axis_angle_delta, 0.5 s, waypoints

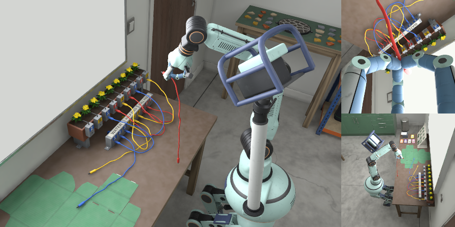R 363 112 503, 34 -7 -94, 90 32 30, 0, tips 0 -2 133, 9 8 133, -8 4 132. Base. Camera -55 1090 1228, 29 -70 -65, -89 -44 8

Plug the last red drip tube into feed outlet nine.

position: 0.0 0.0 0.0; gripper: 0.3; thumb: 0.0 1.3 -1.2; index: -1.7 -1.2 -1.5; middle: 1.5 -0.8 -1.3
base: 0.0 0.0 0.0
